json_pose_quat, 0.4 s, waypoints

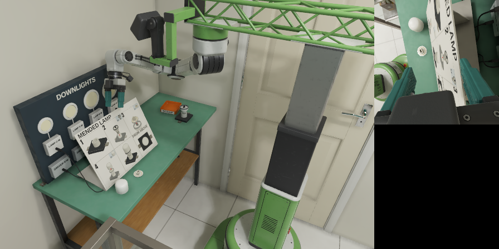R 718 197 326, -22 41 -89, 98 7 -21, 70. Base. Camera -165 960 961, 44 -71 -55, -84 -54 2
{"arm": {"position": [0.718, 0.197, 0.326], "rotation": [0.227, -0.678, -0.695, -0.070], "gripper": 0.070}, "base": [0.000, 0.000, 0.000]}

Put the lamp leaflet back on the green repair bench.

{"arm": {"position": [0.672, 0.192, 0.362], "rotation": [0.230, -0.677, -0.696, -0.068]}}
